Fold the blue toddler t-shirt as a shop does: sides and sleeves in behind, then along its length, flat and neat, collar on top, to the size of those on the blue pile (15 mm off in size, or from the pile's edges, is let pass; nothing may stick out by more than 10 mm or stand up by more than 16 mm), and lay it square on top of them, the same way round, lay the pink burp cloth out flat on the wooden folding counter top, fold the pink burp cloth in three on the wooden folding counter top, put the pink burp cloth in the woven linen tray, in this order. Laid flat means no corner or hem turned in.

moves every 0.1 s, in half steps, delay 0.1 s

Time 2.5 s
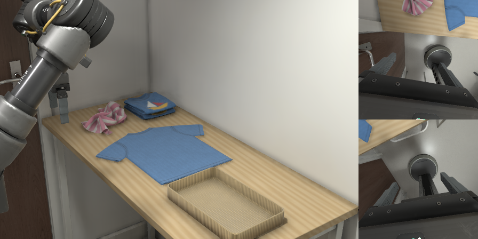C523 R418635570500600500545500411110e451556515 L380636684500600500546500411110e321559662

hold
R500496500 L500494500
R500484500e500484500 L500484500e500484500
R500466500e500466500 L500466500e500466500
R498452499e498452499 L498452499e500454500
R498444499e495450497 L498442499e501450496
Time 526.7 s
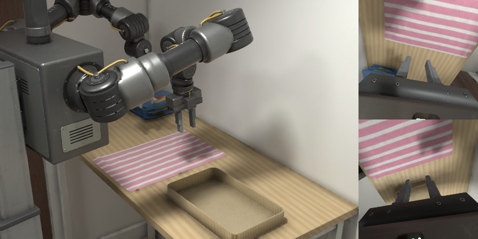C523 R505673630508599506581490557038e534580583 L468674682509599507420511442038e414581706

hold
hold
hold
hold
R500500500
hold
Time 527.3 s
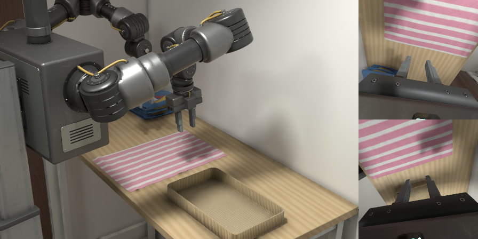C523 R505673631508599506581490558038e534580583 L468674682509599506419511442038e414581706

hold
hold
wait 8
R489506492 L490506493
R477512484499498502500 L478512482499500502500
R467518477 L467518474
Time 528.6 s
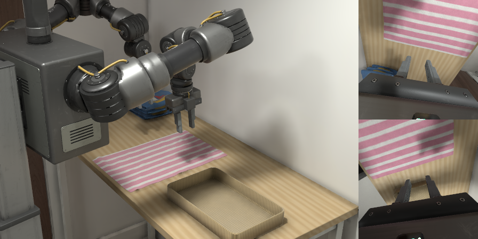C523 R504674629508600506581490558038e534580583 L467675681508599506419510442038e414581707

R462522473499498502500 L463522469498498503500
R456526469498500503500 L458526466
R450528467498500503500 L453528462498498503500
R448528463498498503500 L450530460e502516504
R446530462 L448530459498500503500e506518502
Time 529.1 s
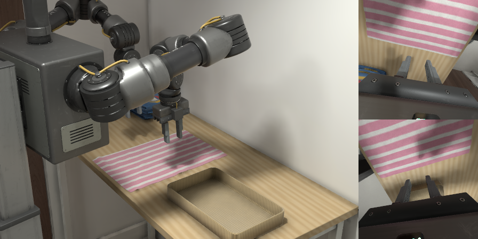C523 R493680622506600504581493559038e533584586 L457681672506600505420508441038e414585708

R446532462498498503500 L447532457e510520500
R445534461 L448534456498498503500e514524498
R446534462498500503500 L450534457
R449534464498498503500e476528537 L452534461498498503500
R453534469 L455534463
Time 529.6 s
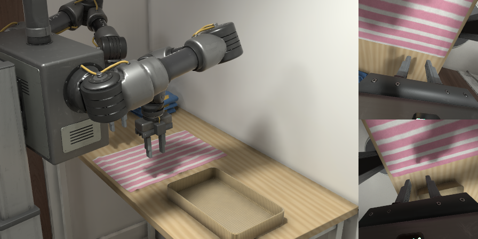C523 R480689612504600503580495560038e529592594 L444689661504600503420506440038e417591707

R459534471498498503500 L460532467498500503500
R466532476 L465532473498500503500
R472530478498500503500 L472532478498498503500
R477530484 L478530482
R481530489 L482530484499500502500
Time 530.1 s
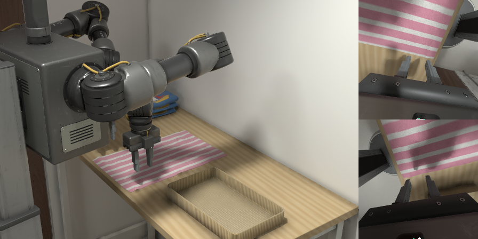C523 R470697606501600501580498560038e524600602 L435698654502600502421502439038e422600706

R484532488 L485532487
R485532490499498502500 L486532488
R487532491 L488532489
R489530492 L489530492499500502500
R489528492 L489530492
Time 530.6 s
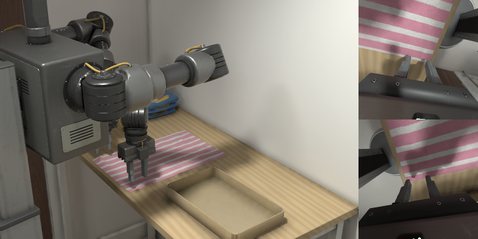C523 R467705603501600501579499561038e521610605 L431706651501600501421502439038e424609704

R489526492 L490526493
R492522494 L493522493
R495518494499500502500 L495518494
R497510498 L497510498
hold
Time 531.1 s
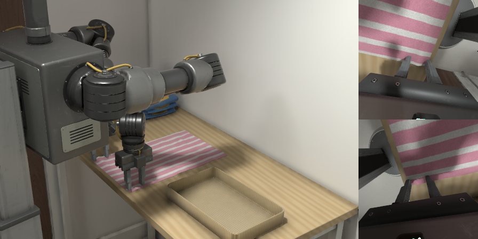C523 R465711601500600500579500561038e519617606 L429712649500600501421501439038e424616704

hold
R498500499
hold
hold
R500502500 L500502500
R500504500 L500506500
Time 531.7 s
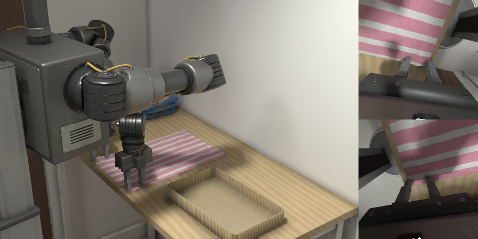C523 R464712601500600500579500561038e519618606 L429712650501600501421501439038e424617704

R500504500 L498506499
L498506499
R500504500
hold
R500504500
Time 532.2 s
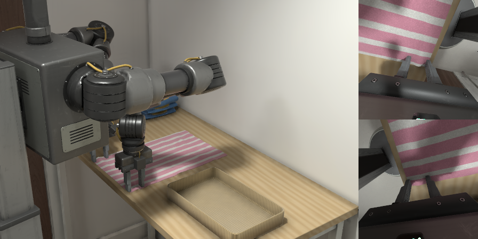C523 R464713601500600500579500561038e520619606 L429713649501600501421501439038e424617704

R500506500 L500504500
R500504500
R502504501500502500493 L500504500500500500494
R503502502 L502504501
R505504503500500500490 L503504502500500500490
R505504503 L507504505
R505502503500500500494 L507504505500500500496
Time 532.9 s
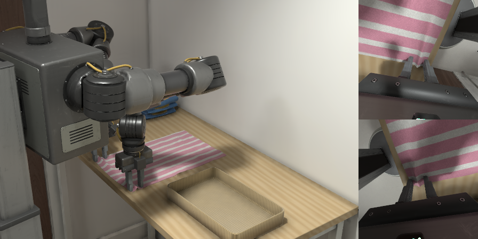C523 R465713601500600500579500561028e520619605 L429713650500600500421501439027e424617704

R507504505 L507504505
R507504505500500500496 L507504505500500500495
hold
R505502503500500500495 L505506503500500500496
R507504505 L505504503
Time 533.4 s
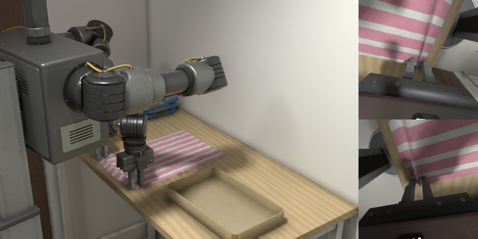C523 R465713602500600500579500561018e521619605 L430713650500600500421500439018e423617704

R507504505500500500496 L507504505500500500495
R507504505
R505502503500500500497 L505504503500500500497
R507504505 L505506506
R507504505500500500495 L505504506
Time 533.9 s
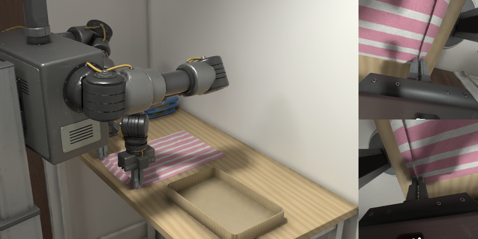C523 R466713603500600500579500561003e522618604 L431713651500600500421500439004e423617705

R507504505 L505504506
L505506503500500500495
hold
R503502502
hold
hold
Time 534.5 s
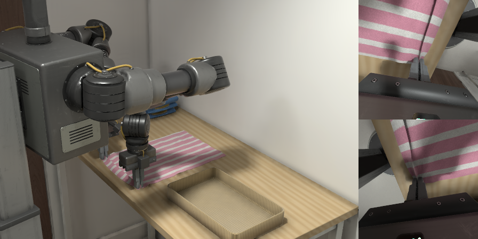C523 R467713604500600500579500561002e522618603 L432713652500600500421500439002e422617705

hold
R507494505 L507496505
R510482507 L510484507
R513472509 L513472509
R513466509 L513466509
R514462512 L515462510
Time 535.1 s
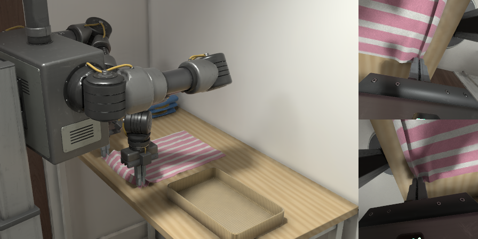C523 R469710605500600500579500561002e524615602 L433710653500600500421500439002e422614706

R515462513 L516462512
R518464516498500499500 L520464514
R523464516 L522464518
R524464517 L525464520
R525464520 L527464521
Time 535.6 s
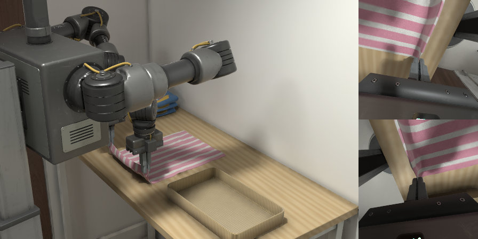C523 R473700608500600500579500561002e527604600 L438700656500600500421500439002e420604707

R530468524 L529468521
R533474526 L533474523
R538480529498500503500 L536480528498500503500
R540486531495500507500 L540486533495498507500e494482501
R543490533494500508500 L545490534494498508500
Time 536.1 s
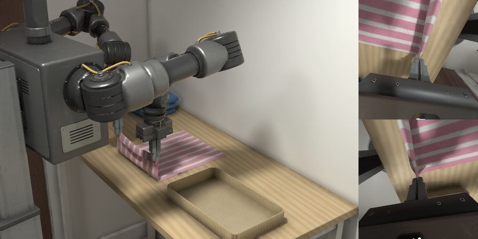C523 R481692615500600499579501561002e531597593 L446693662499600500421499439002e417597709

R543494533495500507500 L545494534495500507500
R541502532495500507500 L541500532494500505500
R538508529495500507500e508502489 L538508529494500505500
R535516527495500507500e503508495 L535516527495500507500
R535520527495500507500e504512498 L533522526495500507500
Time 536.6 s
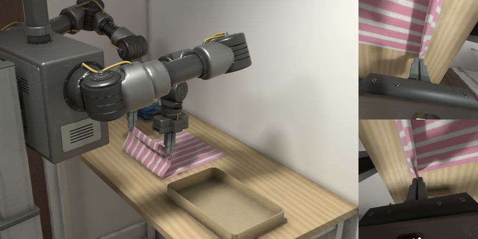C523 R492692623493600494579509561002e535597588 L456692671493600494421491439002e418596708

R531524522495500507500 L530524524497500505500
R527526521497500505500 L528526520497500505500
R522528518497500505500 L523526516497500505500
R518526516 L520526517498500503500
R518526513498500503500 L517526514498500503500
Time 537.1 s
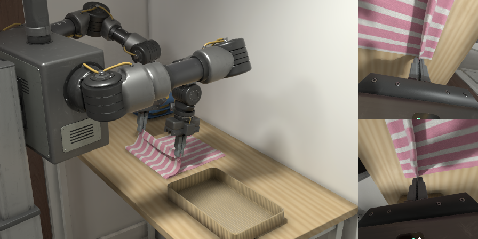C523 R499698629488599490578516560002e535601589 L464698677488599490422484439002e423601705

R516528512 L516528512
R515526510498500503500 L515526510499500502500
R513526509 L512526511498500503500
R511522508498500503500 L511522508
R507516507 L508516506499500502500
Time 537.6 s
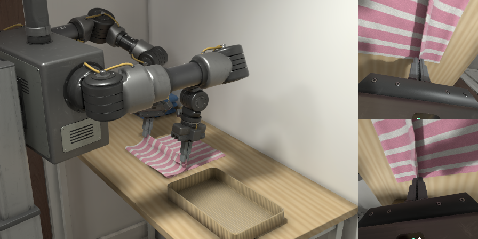C523 R503705632485598488578519560002e534606591 L468705680485598488422481440002e427606702

R505510503 L505510503499500502500
hold
hold
hold
R495496497499500502500 L495496497
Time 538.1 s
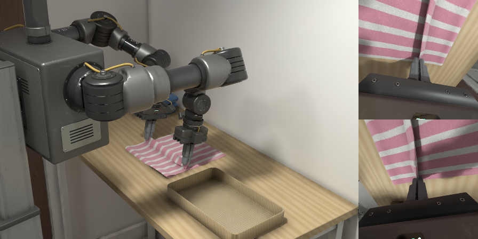C523 R505707633484598487577520560002e533608591 L469707681484598487423480440002e428608701

R492492494498500503500 L492492494499500502500
R489490492 L489490492498500503500
R487490491498500503500 L487490491498500503500
R489492492 L489492492498500503500
R492494494498502503500 L492494494498500503500
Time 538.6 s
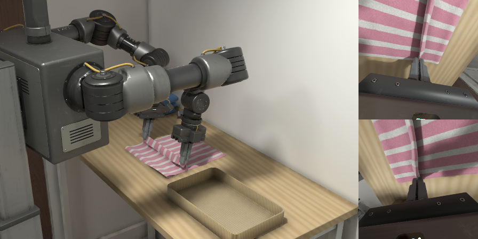C523 R502705631482597486577523560002e534607591 L467705679482597486423478440002e428607701

R495498497497502505500 L495498497497500505500
R497504498494500508500 L498504496494500508500
R498510499494500508500 L500510497494500508500
R498510499493500507500 L500510497494500508500
R498506499 L498506499
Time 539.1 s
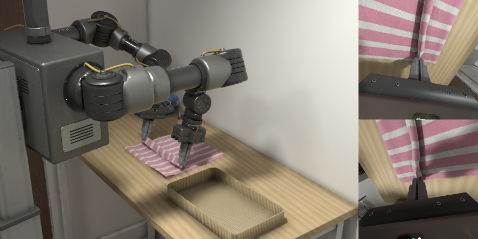C523 R501706630477596483576529558002e534608591 L466706678477596483424471441002e429608700

L497502500
hold
hold
hold
R500500500504500498510 L500500500502500497510
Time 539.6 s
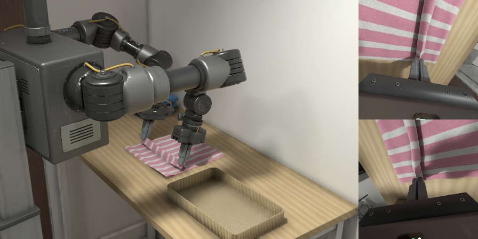C523 R501706630476595481576530558002e533609592 L466707678476595482425470442002e430609699

R500500500507500493520 L502502501506500492520
R502500501507500490500 L500502500507500490500
R500500500508500489522 L500500500508500489528e487490515
R502502501508500489500e503488500 L502500501508500489500
R502502501508500489506 L500502503508500489534
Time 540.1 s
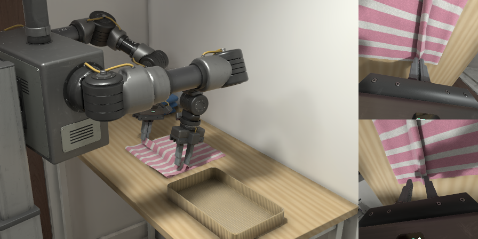C523 R501707630483598487578522559030e534609591 L466707678483598487423479440007e427608702

R502504501508500489500 L502504501508500489500
R502508501508500489506 L502506501508500489514
R503508502509500487500 L503506502509500487500
R503508502509500487504 L505508503509500487504
R503508502511500488500 L505508503511500488500
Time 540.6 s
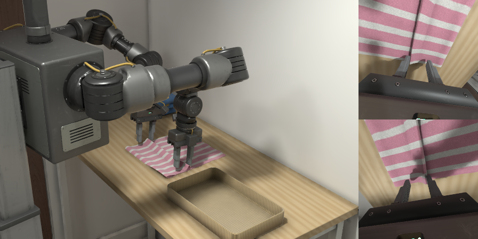C523 R502708631494600494579508561046e534607590 L467708679494600495421492439046e424607704

R503506502511500488500 L503506502511500488500
L503504500506500492500
hold
R500500500
hold
hold
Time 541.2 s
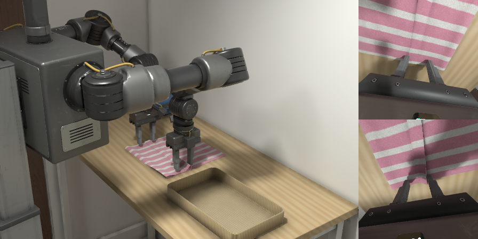C523 R503709631500600500579500561046e534608590 L467710679500600500421500439046e423608705

R502504501 L500502503
R505506503 L504506505
R508508506 L508508506
R509506509 L510506507
R510504507 L510502507
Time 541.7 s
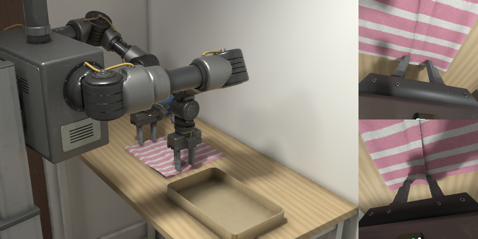C523 R504711632500600500579500561046e534609590 L469711680500600500421500439046e423609705

R511500508 L510500507
R513498509 L511500508
R512498511 L513500509
R512500511 L513500509
R515500510 L515500510
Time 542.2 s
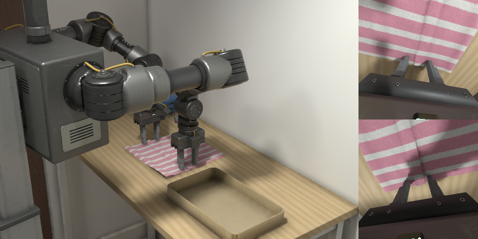C523 R507711635500600500579500561046e534609591 L471711683500600500421500439046e424609704

R515500510 L514500512
R515498510 L512498511
R513498509 L513498509
R511500508 L513500509
R507500507 L510500507
